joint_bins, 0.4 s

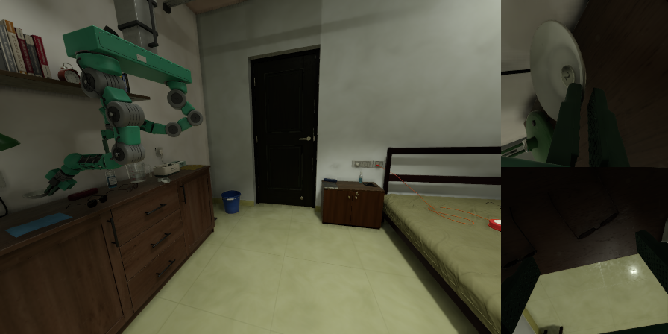R joints -36 -39 91 62 117 152 153, 330 1 1066, 0 0 -100, 0 -100 0, 104. L joints 0 -36 31 93 140 53 111, 469 310 879, 68 31 -66, -60 -27 -75, 10. Torso joints 401. Base. Camera -849 848 1169, 30 -93 -21, -95 -30 -5

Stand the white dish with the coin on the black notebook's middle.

128 128 128 128 128 128 128 255 128 124 134 137 129 139 119 0 128 128 128 128
